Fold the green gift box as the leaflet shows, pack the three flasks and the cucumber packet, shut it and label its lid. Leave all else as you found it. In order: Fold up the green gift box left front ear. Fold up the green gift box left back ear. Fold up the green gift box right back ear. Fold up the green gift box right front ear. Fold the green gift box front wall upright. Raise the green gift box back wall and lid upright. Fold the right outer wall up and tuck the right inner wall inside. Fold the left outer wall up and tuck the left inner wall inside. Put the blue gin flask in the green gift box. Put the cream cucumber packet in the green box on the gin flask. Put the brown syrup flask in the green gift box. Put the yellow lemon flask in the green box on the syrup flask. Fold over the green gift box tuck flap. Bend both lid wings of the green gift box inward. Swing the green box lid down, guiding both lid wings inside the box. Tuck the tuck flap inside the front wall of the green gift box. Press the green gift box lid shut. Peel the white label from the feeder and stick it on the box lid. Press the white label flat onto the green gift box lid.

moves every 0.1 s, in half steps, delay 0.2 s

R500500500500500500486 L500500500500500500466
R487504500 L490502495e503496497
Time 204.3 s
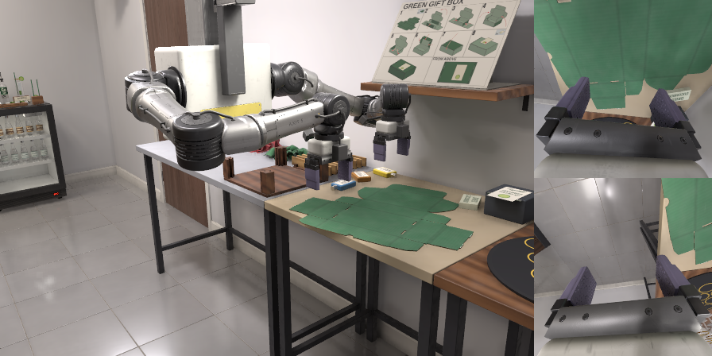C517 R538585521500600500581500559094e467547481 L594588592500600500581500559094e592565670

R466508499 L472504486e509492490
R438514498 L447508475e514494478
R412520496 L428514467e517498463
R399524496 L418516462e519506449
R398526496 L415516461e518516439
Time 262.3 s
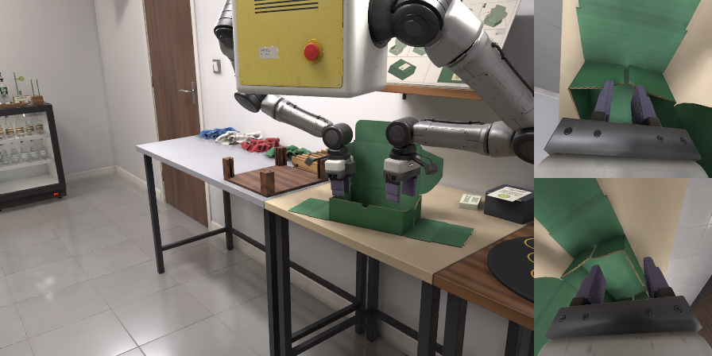C517 R592606551500600500419500441060e648553493 L556617595506600494559501581031e489541637

R562502483500562500500
R564512485501562502500
R567520486501562504500
R568526488500562506500
R566528490502562506500
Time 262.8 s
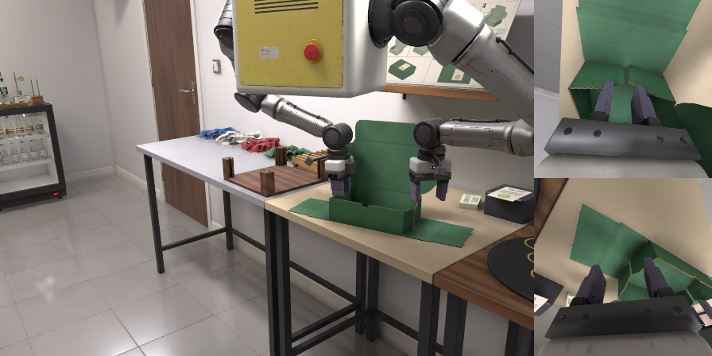C517 R609607546499600500400499497060e651548478 L556617595506600494559501581031e489541637

R564530491501562504500
R563534492501558504500
R551554495501542504500
R537572498501524502500e489516504
R517574501500510500500e485522513
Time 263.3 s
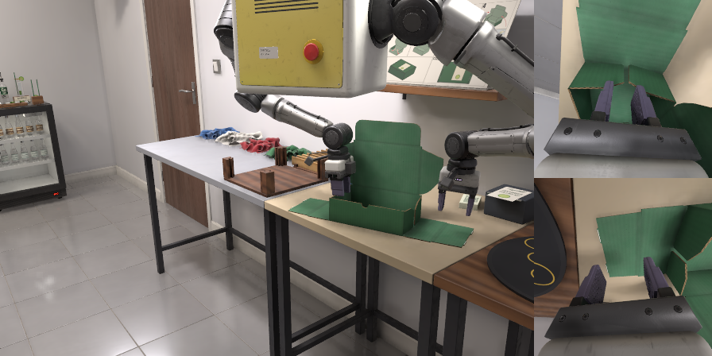C517 R627616544495600503414494551060e651545468 L556617595506600494559501581030e489541637

R505562503
R498544501
R496526501
R486512509
R474504517
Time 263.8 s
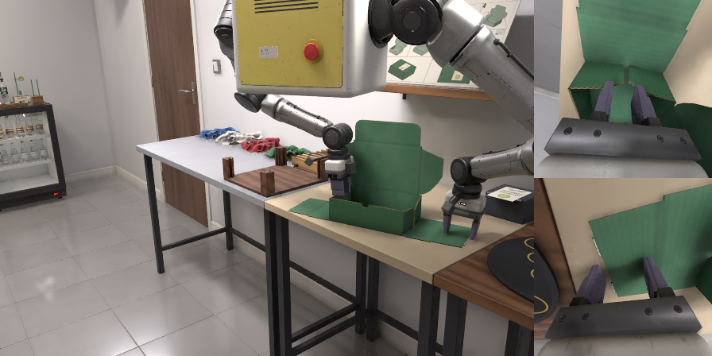C517 R630632544495600504418493557060e647550470 L556617595506600494559501581030e489541637

R476502516
hold
hold
R485494507
R485484507
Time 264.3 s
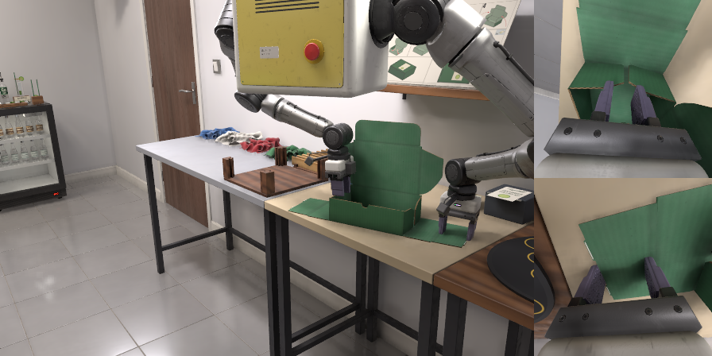C517 R628633546497600502418496557062e646552472 L556617595506600494559501581030e489540637

R482468510
R477458514
R470454518504500507500
R470462518505500509500
R494500502505500509500
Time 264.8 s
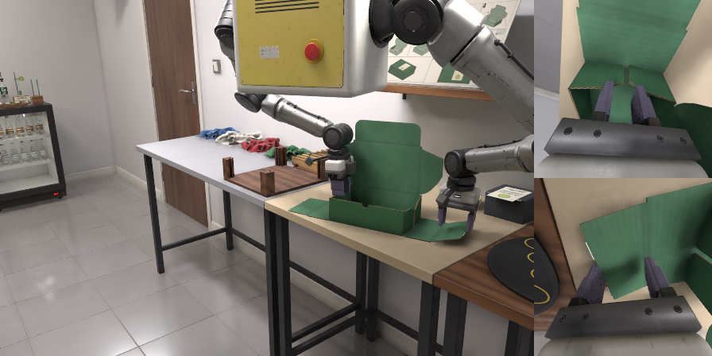C517 R627626546497600502418496557062e647551472 L556617595506600494559501580030e489540637

R520540485507500508500
R521552482507500508500
R511540490504500507500
R501522497
R497508503504500505500
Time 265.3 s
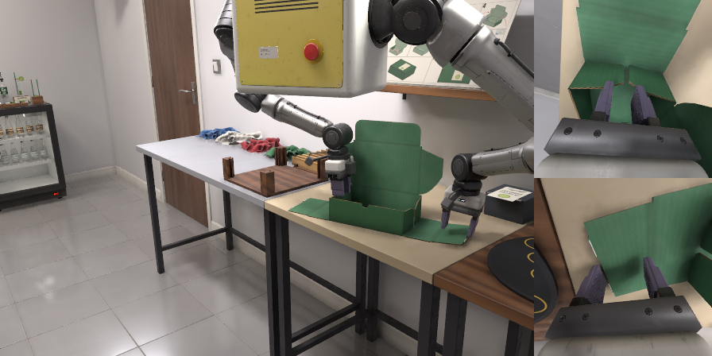C517 R629630545491599507419489557060e648549469 L556617595506600494559501581030e489541637

R493498504509500514500
R490488508516500522500
R486470509519500525500
R483452512520500527500
R477444514520500527500
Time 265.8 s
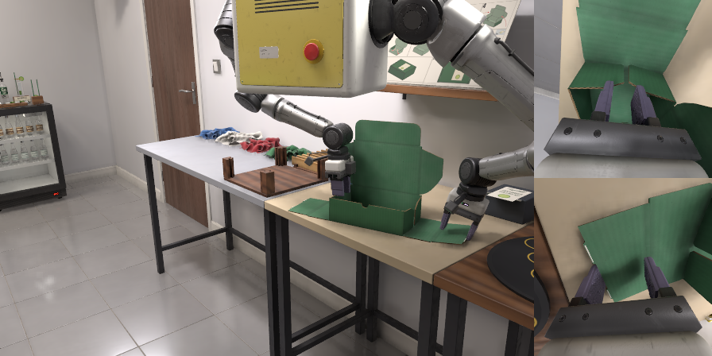C517 R628630546479597515421474556061e647549467 L556617595506600494559501581030e489541637

R474442517519500525500
R469438521516500524500
R467438522513500521500e511482496
R478462516508500512500
R493486504
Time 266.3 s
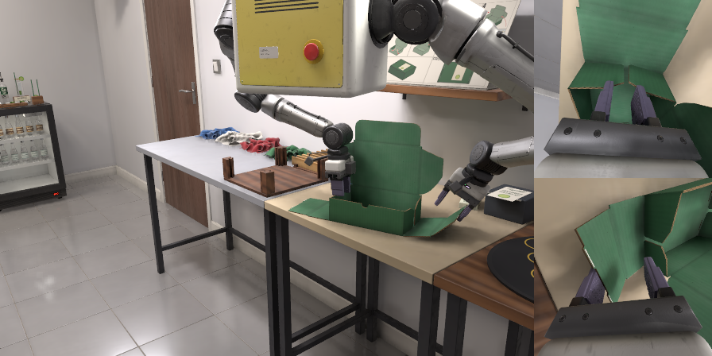C517 R622614550458586529430449550060e651543462 L556617595506600494559501581031e489541637

hold
hold
R475480515497500499500 L499528503
R453460530496498493500
R440460541488498483500
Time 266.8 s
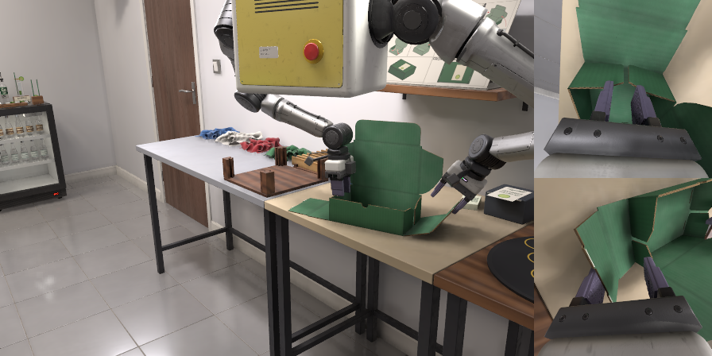C517 R620611551456584531431446549060e652541462 L556617595506600494559501581031e489541637

R436468542481500475500
R434478548480500471500
R434490548479500469500
R435506545479500469500
R437520544479500469500
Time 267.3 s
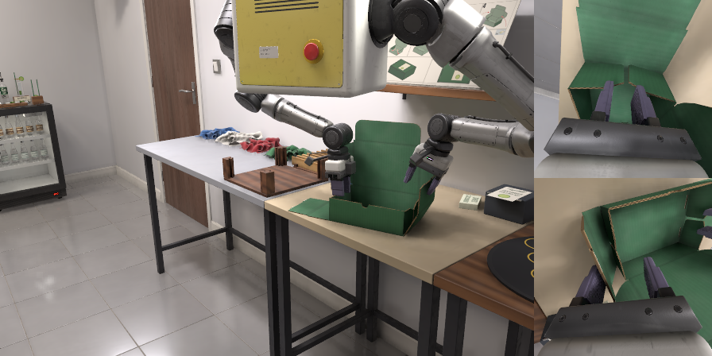C517 R604602563473595518422468554060e649550477 L556617595506600494559501581030e489541637

R445534537482500470500
R455546530482500472460
R469554521483500474460
R479558513484500478460
R487558506488500483460
